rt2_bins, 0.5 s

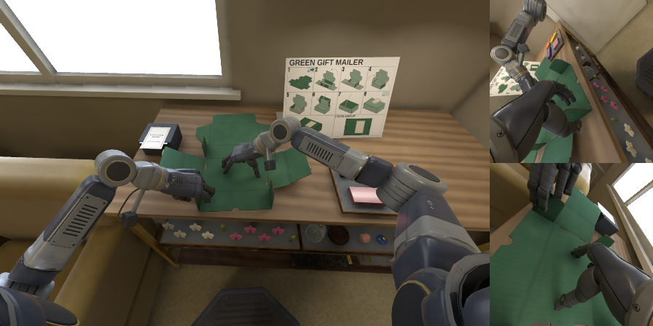R 521 -15 14, 3 3 -100, 23 97 4, 96, tips 16 -11 122, 24 105 124, 7 106 125, -10 41 66, -21 39 60. L 403 121 50, 23 -7 -97, 1 100 -7, 39, tips 15 -20 124, 24 -74 125, 6 -74 125, -10 -41 66, -21 -39 59. Base. Head -3 50. Camera 107 -5 557, 64 -3 -76, -5 -100 0

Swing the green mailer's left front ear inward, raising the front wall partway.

0 128 128 128 128 128 128 0 130 128 128 128 128 128 128 128 128 128 128 128 128 128 128 128 128 126 128 128 128 176 128 123 128 128 131 128 128 131 128 128 128 128 128 128 128 128 128 128 128 128
